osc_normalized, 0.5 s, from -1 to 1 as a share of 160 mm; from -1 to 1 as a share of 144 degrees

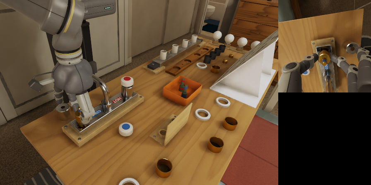R 561 -347 80, 0 0 -100, -99 16 0, 36, tips 0 -31 176, 30 99 175, 0 28 178, -30 94 177. Base. Camera 956 -540 468, -53 61 -60, 73 68 4

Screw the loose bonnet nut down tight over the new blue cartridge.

[-0.003, -0.002, -0.002, 0.000, 0.001, 0.368, 0.42, 0.000, -0.017, 0.000, 0.000, 0.123, -0.087, 0.000, 0.014, 0.000, 0.000, 0.159, -0.099, 0.000, 0.000, 0.000]
